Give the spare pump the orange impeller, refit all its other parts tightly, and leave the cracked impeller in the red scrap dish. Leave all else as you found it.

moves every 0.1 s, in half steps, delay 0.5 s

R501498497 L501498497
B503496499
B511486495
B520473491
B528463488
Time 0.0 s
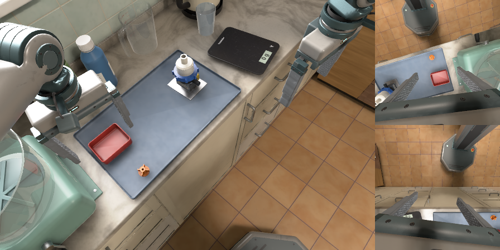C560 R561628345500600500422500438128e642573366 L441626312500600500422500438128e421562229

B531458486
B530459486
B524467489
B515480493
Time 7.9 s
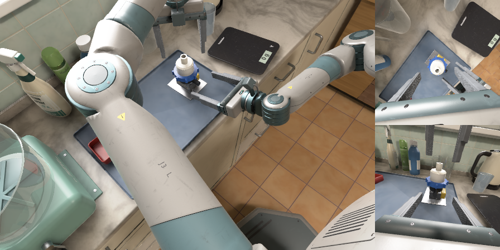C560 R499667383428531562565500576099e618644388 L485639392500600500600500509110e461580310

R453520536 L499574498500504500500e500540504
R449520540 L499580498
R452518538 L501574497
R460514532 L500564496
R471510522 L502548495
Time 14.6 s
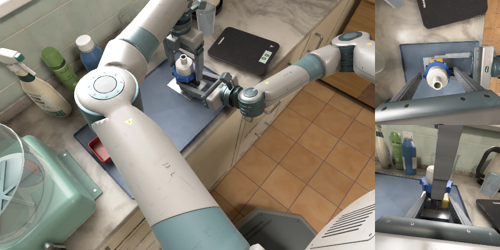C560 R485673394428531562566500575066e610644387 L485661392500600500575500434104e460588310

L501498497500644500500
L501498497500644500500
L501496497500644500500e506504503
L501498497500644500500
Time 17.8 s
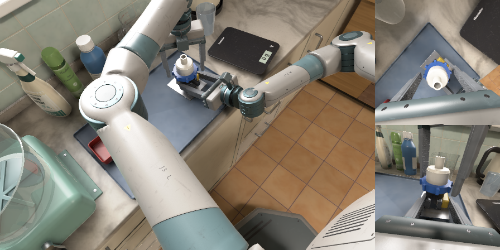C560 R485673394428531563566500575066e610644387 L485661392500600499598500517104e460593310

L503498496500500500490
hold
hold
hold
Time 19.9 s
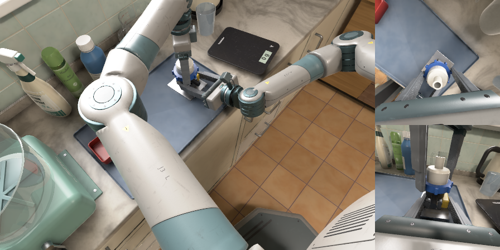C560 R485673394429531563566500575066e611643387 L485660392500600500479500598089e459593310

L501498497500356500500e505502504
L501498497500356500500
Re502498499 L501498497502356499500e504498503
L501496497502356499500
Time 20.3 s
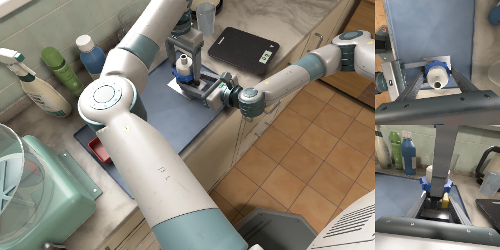C560 R485673395429531563566500575066e610643387 L485660392500600500411500545089e460593310

L501496497502356499500
Re501502502 L501496497500356500500e507500505
L501498497500356500500
L501496497500356500500
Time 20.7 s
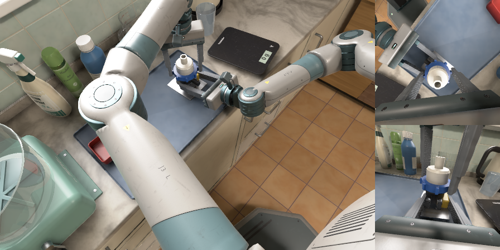C560 R485673395428531562566500575066e610643387 L485660392500600500406500467089e460593310

L501496497500356500500e506500503
L499494498500356500500
L499492498500356500500
L501490497500360500500e506494503
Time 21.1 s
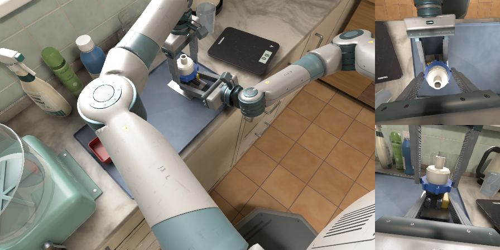C560 R485673395428531562566500576066e610643387 L485660392500600500458500409089e460592310

L500490496500384500500
L500490496501414502500
L501492497501448502500
L501496497
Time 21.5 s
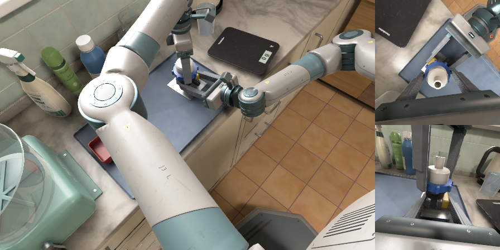C560 R485673395428531562565500576066e610643387 L485660392500600499526500404089e460592310

hold
hold
hold
hold
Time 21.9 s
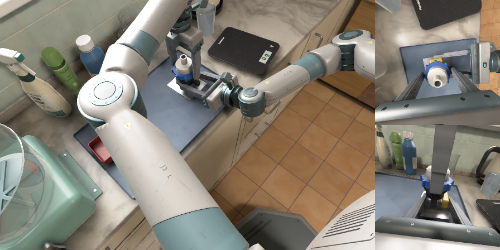C560 R485673394428531562565500576066e610643387 L485658392500600499578500437089e460591310

L500504496
L500512496502500499510
L500512496502500499509
hold
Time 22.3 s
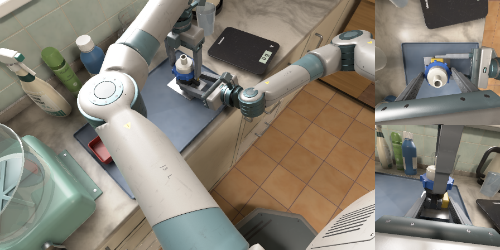C560 R485673394428531562565500576066e610643387 L485658392499600500582500443089e460591310

hold
L499496498
L499486498
L499474498
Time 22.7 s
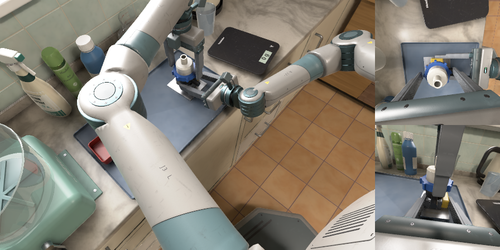C560 R485673394428531562565500576066e610643387 L485660392500600500582500443098e460592310

L501466497
L501464497
L501474497
hold
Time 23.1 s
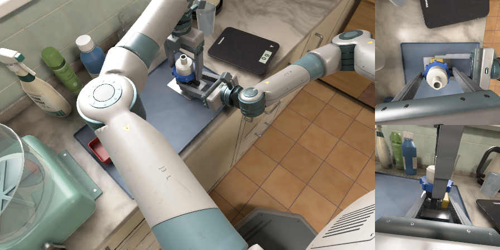C560 R485673394428531562565500576066e610643387 L485660392500600500582500443098e459592310

hold
L501496497500500500460
L501498497500500500460
L501498497500500500460
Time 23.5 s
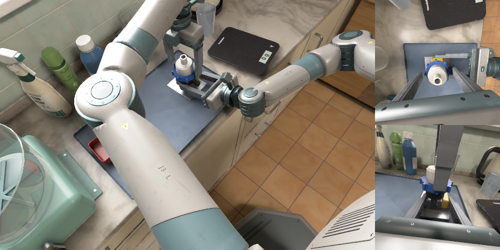C560 R485673394428531562565500576066e610643387 L485655392500600500582500443098e460590310

L501500497500500500460
L501500497500500500490
L500498496500500500490
L500498496500500500490
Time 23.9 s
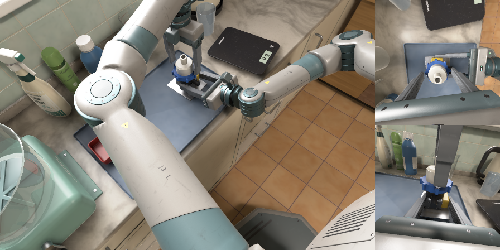C560 R485673394428531562565500576066e610643387 L485654392500600500582500443059e460589310

hold
hold
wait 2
L499490498
L501476497
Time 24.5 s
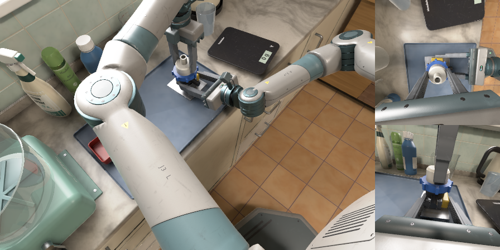C560 R485673394428531562565500576066e610643387 L485654392500600500582500443056e460589310

L501454497
L501434493500502500500
R501500497 L494414471499506498500e487452484
L489406440499512498500
L478430406499518498500
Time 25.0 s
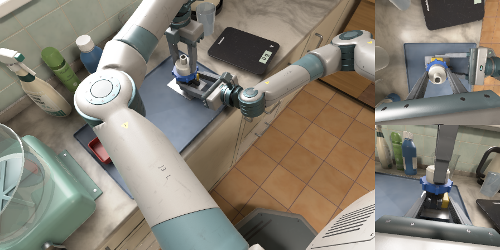C560 R485673394428531562565500576066e610643387 L484654392500600500582500443056e460588310

L472492382499522498500
L468540379497524499500
L471572384497524499500
L478596406497524499500e440554437
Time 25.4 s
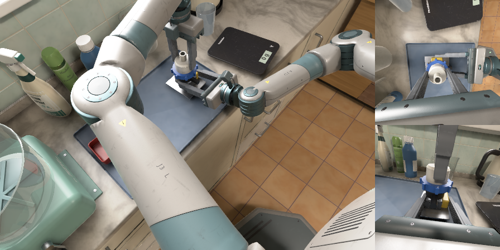C560 R485674394428531562565500576066e610643387 L484646390499600500581501441057e457582307

L484608427497522499500
L491606453499522498500
L496598471500522500500
L499584485500518500500
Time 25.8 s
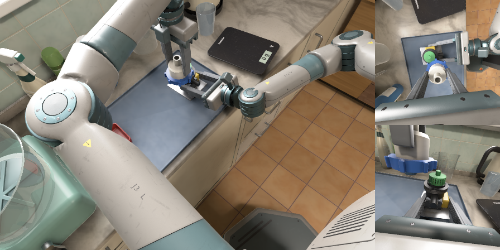C560 R485674394428531562565500576066e610643387 L480642376499600501575501433056e446582297

L501568493
L503550496
L501532497
L503518496
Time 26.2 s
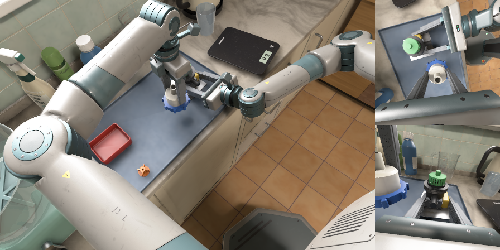C560 R485674394428531562565500576066e610644387 L477658363500600500565500424056e437591288

L501508497500500500518
hold
hold
hold
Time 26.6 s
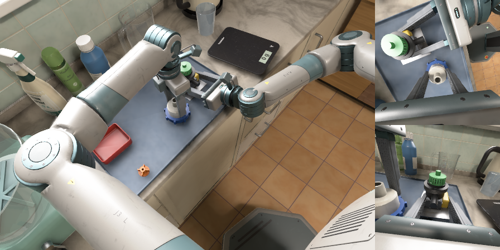C560 R485674394428531562565500576066e610644387 L477671361500600500559500419056e436599287

hold
hold
hold
hold
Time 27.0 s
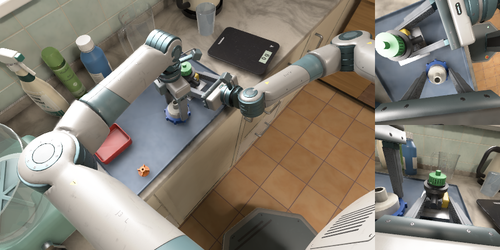C560 R485674394428531562565500576066e610644387 L477673361500600500559500419074e436600287

L502496499
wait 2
L502488499
L502476499
L502452499
L503430501
L506404511500498500500
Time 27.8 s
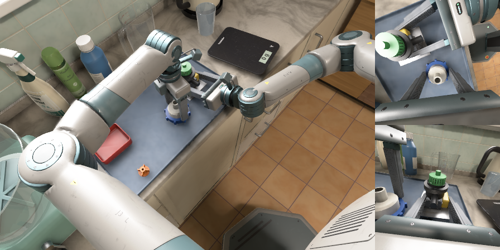C560 R485674394428531562565500576066e610644387 L477673361500600500559500419074e437600287

L510388528500496500460
L516386557500494500500
L524398585500494500500e564442570
L529426607500494500500e585456589
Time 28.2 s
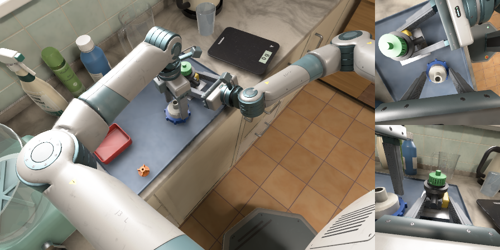C560 R485674394428531562565500576066e610644387 L477670362500600500559500419074e437598287

L532452617e597472596
L530486609501494502500e598490589
L524512593e590506577
L516534561501496502500e563520551
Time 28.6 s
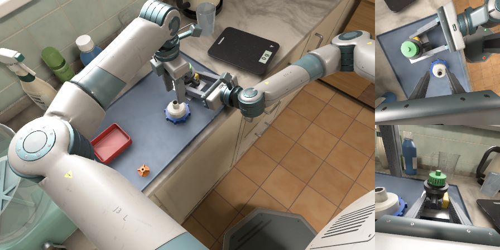C560 R485674394428531562565500576066e610644387 L478651367500600500561500421034e442587293

L509544534e535528529
L502544512503498501500e514530513
L501534502
hold
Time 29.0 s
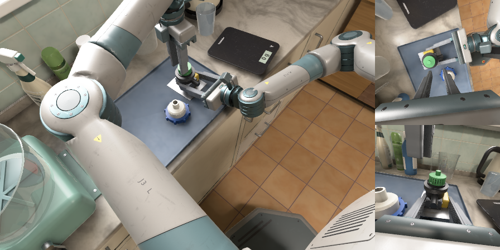C560 R485674394428531562565500576066e610643387 L482644384501600499563499422034e453584304

L501508497
hold
L501500497500500500475
hold
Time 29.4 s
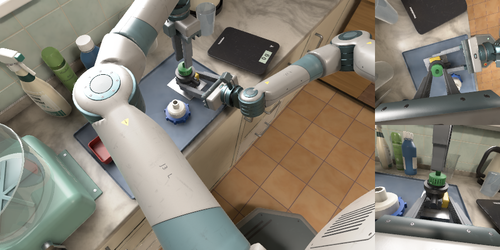C560 R485674395428531562565500576066e610644388 L485650392500600499564499423034e461587310

hold
hold
hold
hold
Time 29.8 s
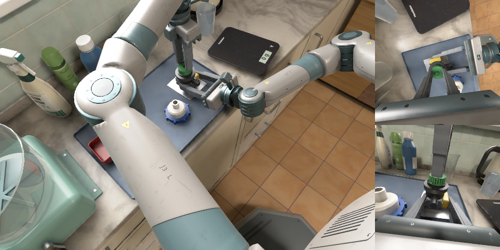C560 R485674394428531562565500576066e610644388 L485653392500600500565500424034e460588310

L500498496
Re500494496
L500490496
L500478496
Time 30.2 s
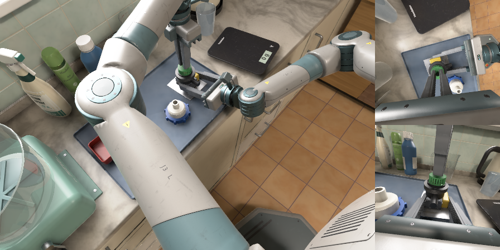C560 R485674394428531562565500576066e610644388 L485653392500600500565500424012e460588310

L500460496
L495442494
L471444479500498500500
L441462461500496500500
L419502448500494500500
L411542443500494500500e435524444
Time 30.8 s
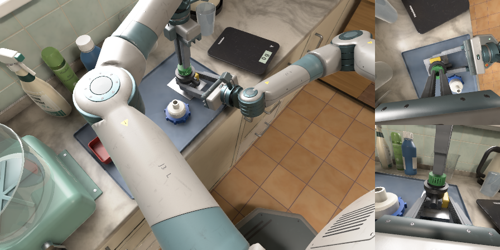C560 R485674395428531562565500576066e610643387 L484652392500600500565500424012e460587310

L427576450500494500500
L445592463500494500500
L467594476500494500500
L481590485500494500500
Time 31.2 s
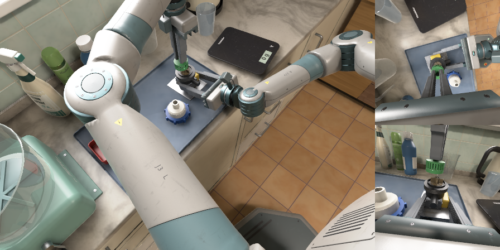C560 R485674395428531562565500576066e610643387 L481644390500600500565500424012e458583308

L494576492500494500500
L497562495
L500544496
L501530497
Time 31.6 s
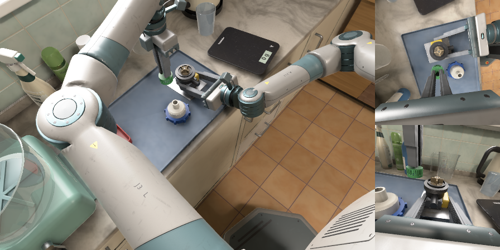C560 R485674394428531562565500576066e610643387 L468653382500600500568500426012e448588299

hold
L501506497500500500518
hold
hold
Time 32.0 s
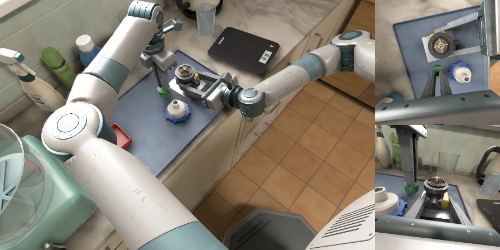C560 R485674394428531562565500576066e610643387 L466667381500600500570500429012e446596298

hold
L501498497
hold
hold
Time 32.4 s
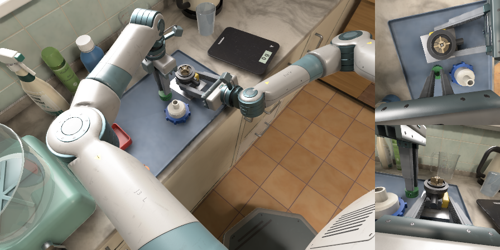C560 R485674394428531562565500576066e610644387 L466671381500600500570500429030e446598298

L501488497
L501476497
L504456498e503470505
L507436501500498500500e506464508
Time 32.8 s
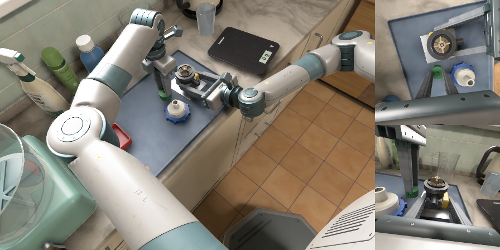C560 R485674394428531562565500576066e610644387 L466671381500600500570500429030e446599298

L521416509500496500500e518452518
L540402520500494500519
L562412533500492500500
L581430543501492502500
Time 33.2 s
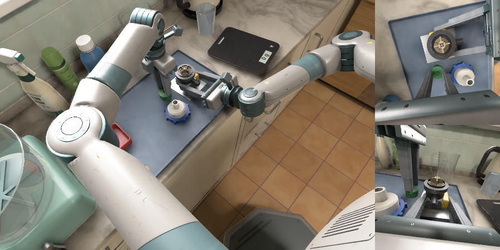C560 R485674394428531562565500576066e610643387 L466669381500600500570500429030e446597298

L585466546500492500500
L577496543500492500500
L553522529500494500500
L530538514
